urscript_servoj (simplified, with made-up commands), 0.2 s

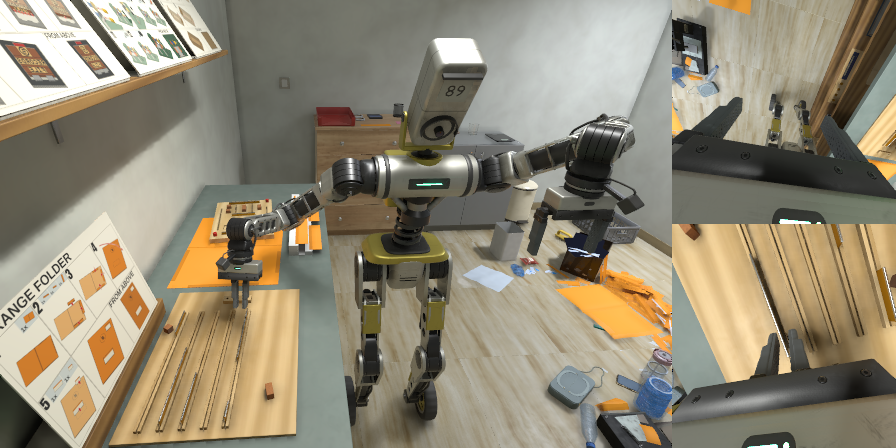R joints -38 34 58 118 -121 91 -13, 232 -535 922, 35 -5 -94, -16 -99 0, 15. L joints 131 30 -110 81 -56 97 -133, 464 155 1226, 0 0 -100, 0 -100 0, 110. Torso joints 465. Base. Camera 1030 -352 1603, -87 9 -48, 9 100 2
right: servoj([-0.6548, 0.5947, 1.0205, 2.0561, -2.1189, 1.5879, -0.2249])
right: rq_move(221)
left: servoj([2.2780, 0.5160, -1.9275, 1.4129, -0.9801, 1.6938, -2.3172])
left: rq_move(0)
set_torso([0.465])
set_base([0.000, 0.000, 0.0000])

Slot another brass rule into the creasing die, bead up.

right: servoj([-0.5881, 0.6844, 0.8867, 1.9792, -2.1159, 1.5418, -0.2646])
left: servoj([2.2789, 0.5172, -1.9273, 1.4148, -0.9796, 1.6940, -2.3165])
